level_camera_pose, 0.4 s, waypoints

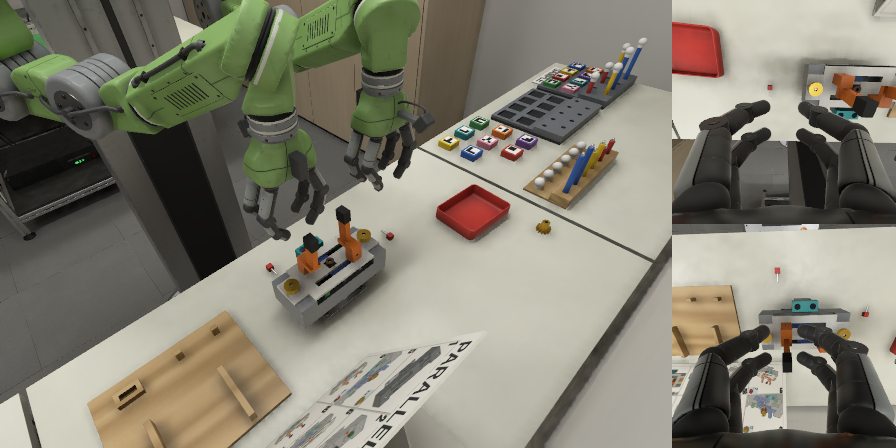R -90 387 418, -1 100 1, 75 0 66, 30, tips 18 -23 146, 18 23 146, -18 23 146, -18 -23 146. L 55 391 527, 1 100 -1, -75 0 -66, 30, tips 18 23 146, 18 -23 146, -18 -23 146, -18 23 146. Base. Camera 582, -4 69 72, 100 6 0
R477597354499600501575500566030t500500500i500500500m500500500r500500500 L514598382501600499425500434030t500500500i500500500m500500500r500500500 B500500500

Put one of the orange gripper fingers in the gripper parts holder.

R487595345496600505574500567030t500499500 L512594380500600499425500434030
